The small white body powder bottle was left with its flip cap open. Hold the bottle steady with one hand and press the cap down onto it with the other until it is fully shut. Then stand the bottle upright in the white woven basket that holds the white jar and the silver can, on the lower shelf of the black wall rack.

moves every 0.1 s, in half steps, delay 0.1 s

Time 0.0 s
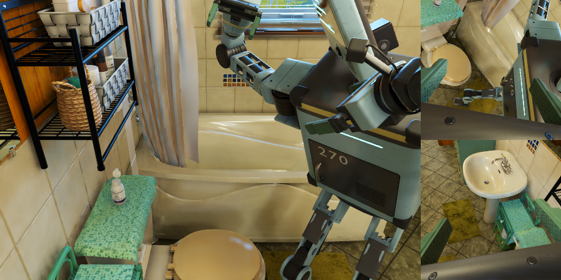C530 R511551482469550419405474520110e519588567 L553564385472554579576463553110e619592329

hold
R492510500500502500500
R480524501500508498500
R462540495503514495500
R445552485508520492500
R434560475514522488500
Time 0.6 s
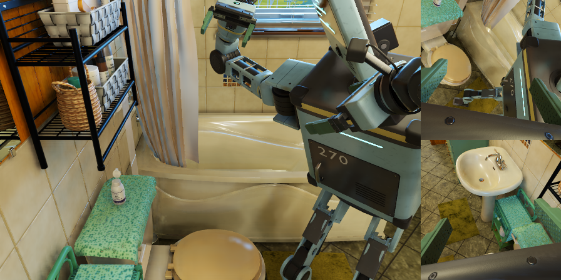C530 R505557481465552422407476527110e514593564 L552564385472554579576463553110e619592329

R428562468515524486500
R426566469513524486500e502496501
R430568474512520489500e508498506
R434572481506516490500e530498523
R436580489502514493500e555494540
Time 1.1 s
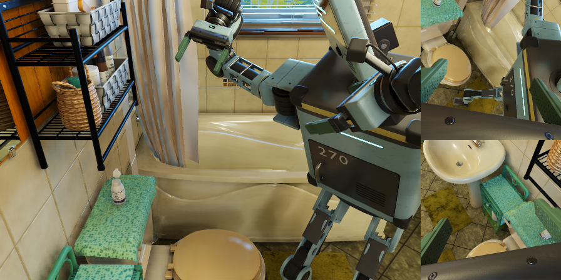C530 R486575473458566437411483542110e510594562 L553564385472554579576463553110e619592329

R438584499497512497500
R444586508494510499500
R449586517490508502500
R452588522487506505500
R455588528485506506500
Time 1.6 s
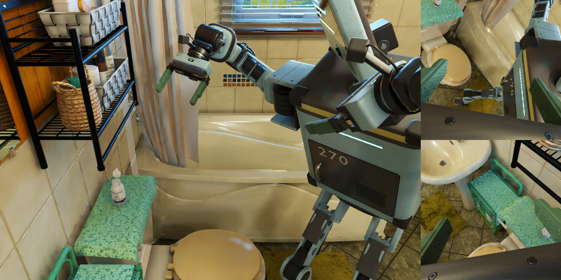C530 R471599475453564439415486551110e527593572 L553564385472554579576463553110e619592329

R458586531485506506500
R459586535485506508500
R460586539484508510500e541518515
R461586541484508510500
R463586542483508508500
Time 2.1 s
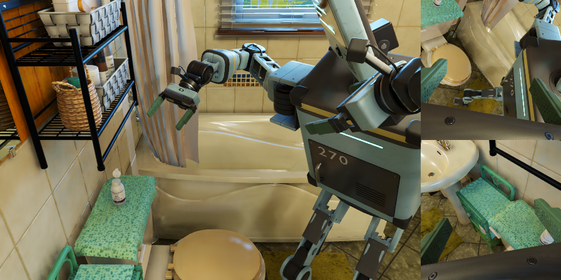C530 R460623483446551433419489557110e541595577 L553564385472554579576463553110e619592329

R464586544483510508500
R462584545485512508500
R460584545485514508500
R458584545485518508500e481516497
R458580545487522505500e460488487
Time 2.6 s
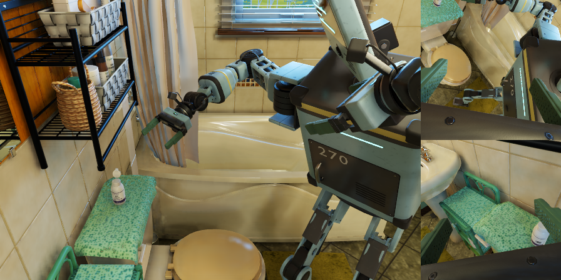C530 R449646495435536433426492567110e543602578 L553564385472554579576463553110e619592329

R457576544491524504500e444476481
R454570540494528501500e441490479
R453564534496532499500
R452558530497536497500
R454550522499536494500
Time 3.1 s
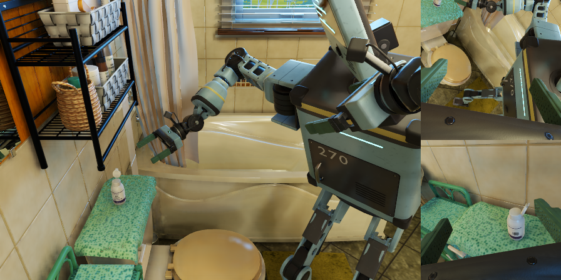C530 R437665505419530449446496584110e529600574 L553564385472554579576463553110e619592329

R458542512500536492500
R464536503500534490500
R469532499500530490500
R475528498500522492500
R481522497499516494500
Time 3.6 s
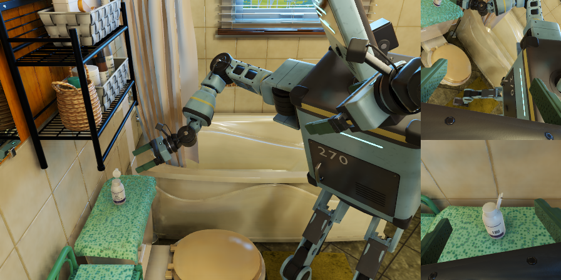C530 R427676508410536475473499596110e514603565 L552564385472554579576463553110e619592329

hold
R498502499
hold
hold
R490512492
R478526487500500502490
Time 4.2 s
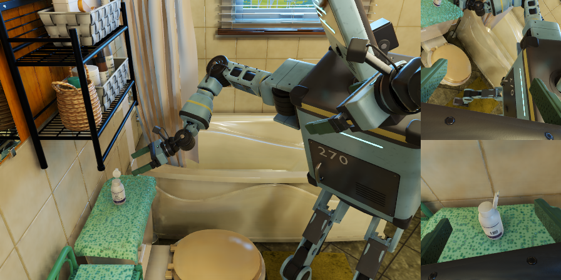C530 R425678508410538480478500598110e510605563 L553564385472554579576463553110e619592329

R469540483
R466548480500500500482
R461550477
R460546479502500500492
R463538482
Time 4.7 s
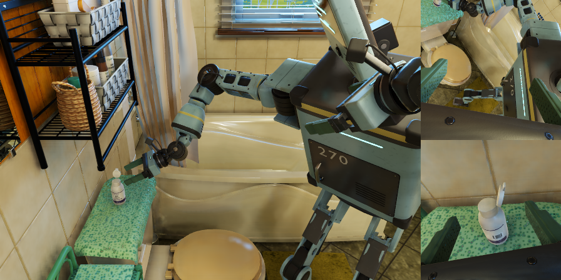C530 R417689503409537480478500598087e501611553 L553564385472554579576463553110e619592329

R466528486500500500495
R468518489
R474512494
R487508497
hold
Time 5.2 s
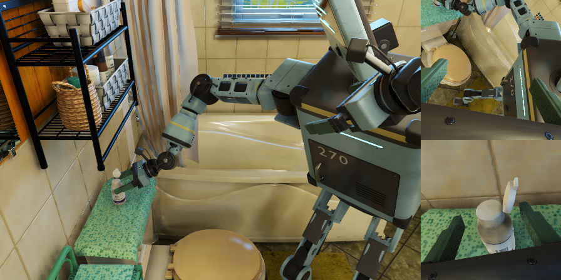C530 R408696499409537480478499598074e494617545 L553564385472554579576463553110e619592329

hold
R500498500500500502460
R498500500500500502460
R500500500500500500460
R500500500500500500460
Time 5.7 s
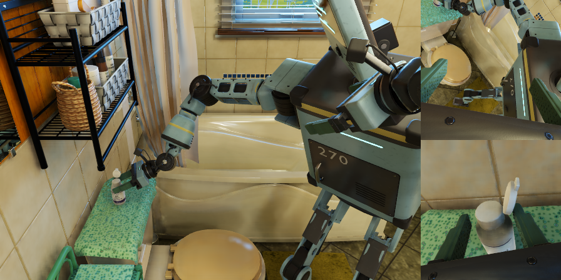C530 R407697499409536480478499598048e494617544 L553564385472554579576463553110e619592329

R500500500500500500490
R500500500500500500490
R500500500500500500490
R500498500
R500496500
R500490500
R500486500
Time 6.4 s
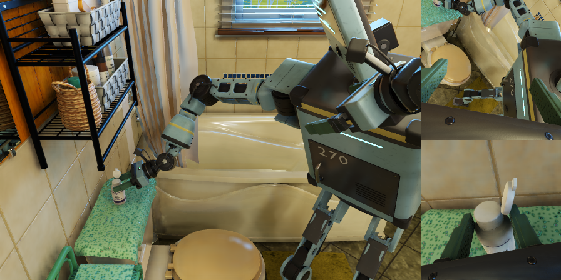C530 R408697499409537480478499598046e494617544 L552564385472554579576463553110e619592329

R500478500
R500472500
R500466500
R502466500
R500470500
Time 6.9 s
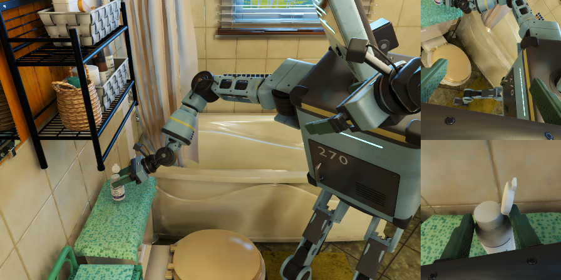C530 R407690499409537480478499598046e496614548 L552564385472554579576463553110e619592329

R500478500
R500488500
hold
hold
hold
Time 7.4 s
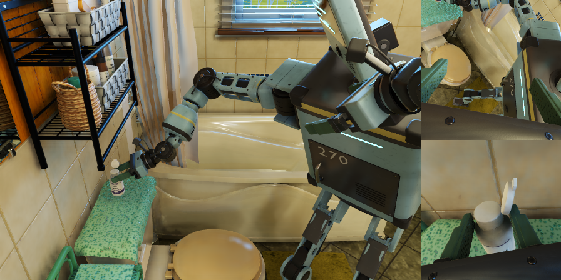C530 R408685499409537480478499598046e498612550 L552564385472554579576463553110e619592329

R514494497500494500500 L491510504498498500500
R532486488500486500500 L480520509496498501492
R548480470500478502500 L470530514495498503500
R562478450499474502500 L461536516491496504479
R568476434499474502500 L451544518489494505500
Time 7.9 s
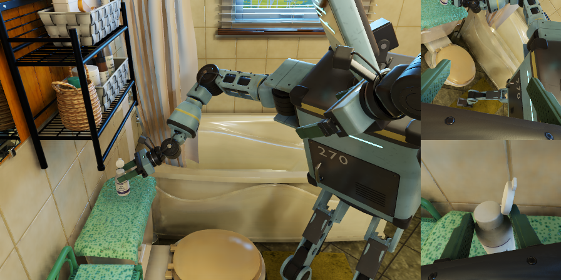C530 R415682495412536469466499594046e501610554 L547569387470556577576466555095e617593329

R568476425499472502500 L446548522489494505487
R569476421499472502500 L442550523488494503500
R569476419499474502500 L440550523488494503487
R567476420499474502500 L442550523488494503500
R569474419499472502500 L442550523488494503487
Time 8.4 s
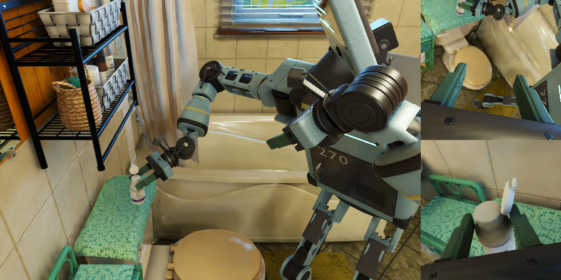C530 R434676474422534448444499583046e503608557 L532582393464563568574475562063e609595333

R569474419498470500500 L442548523488494503500
R569474421500470500500 L442548523490494502487
R571472421500470500500 L442550523490494502500
R572472423500468500500 L442550523488494503487
R572472423501468498500 L442550523488494501500
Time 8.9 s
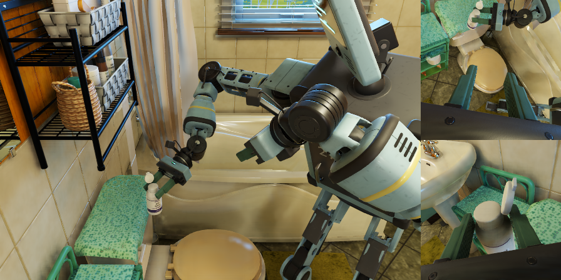C530 R454669452439533428424500565046e502608555 L516596400459569560571483568030e600597338

R572470425501468498500 L442550525488494501486
R574468426502466500500 L444552524488494501500
R574468426502466500500 L446552522488496501490
R575468428502466500500e474504471 L446554522488496501500
R575466428502464500500e471496466 L446556522487494499500
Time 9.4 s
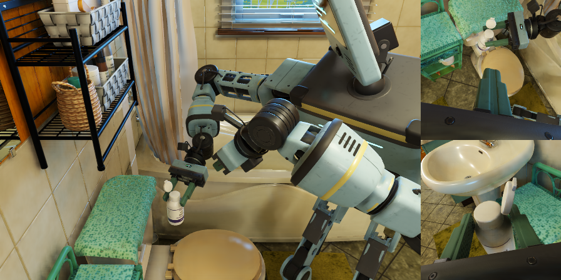C530 R474661432464536414408500538046e499610551 L500610406457575550568491573000e590598347

R579464427502464500500 L449556521489494499500
R578468431502466500500 L455556519489496499500
R570472440502468500500 L463554515489496499500
R561472446502472500500 L470550514490496500500
R546480460500480500500 L482540509492496500500
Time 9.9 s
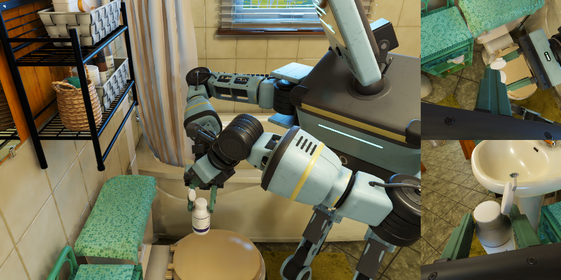C530 R493652414493538408400500508046e490609539 L488625411456581540565498576000e581601358

R534486471500486500500 L491530504496498499500
R517494485 L496516501
R505498497500498500500
hold
hold
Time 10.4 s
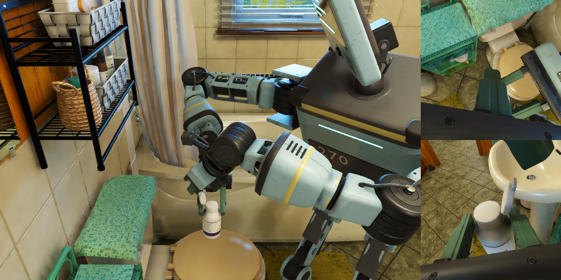C530 R499650409501538407400500499046e487607533 L486630412456582537564500577000e579603360

L492514508
L487528514
R498500500 L499532513
L516526508
L533516502
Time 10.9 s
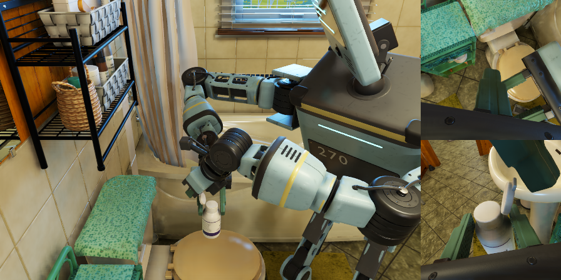C530 R499650409501538407400500499046e487607533 L484635414456582537564500577000e578605362

R500496498 L544506495
L546508495
L540508496
L532506496
L522510497
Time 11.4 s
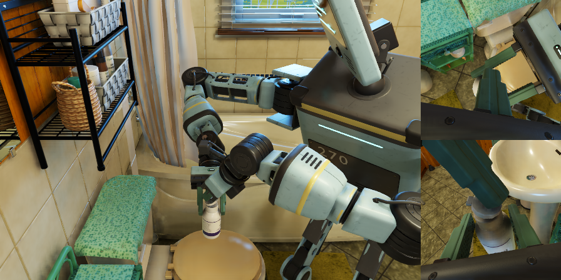C530 R499650409501538407400500499046e487606533 L495638414455582537564500577000e584607353

L512512497
L504510501
L502508500
L502504500
L506494499
